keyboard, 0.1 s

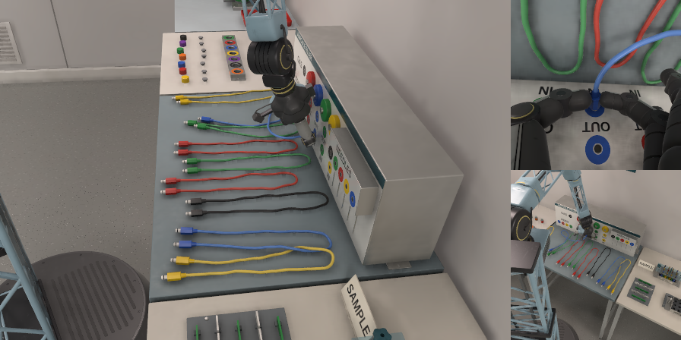R 155 668 1008, 39 90 20, -27 -10 96, 9, tips 0 -18 158, 30 94 176, 0 14 161, -30 94 176. Camera 1566, 2 62 79, 100 -3 0

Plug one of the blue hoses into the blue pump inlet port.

> x9 thumb 0 4 -4 middle 0 -6 -7
